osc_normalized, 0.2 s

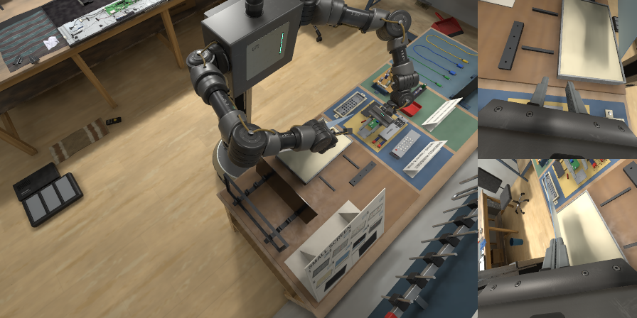R 480 31 258, -28 65 -71, 88 -13 -47, 0. L 571 295 97, -6 -71 -71, -100 8 0, 34. Base. Camera 689 -577 1121, -36 26 -90, 64 77 -3

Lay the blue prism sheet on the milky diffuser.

[-0.028, 0.152, -0.150, 0.045, 0.036, 0.150, 1.00, 0.000, 0.000, 0.000, 0.000, 0.000, 0.000, 0.38, 0.000, 0.000, 0.000]
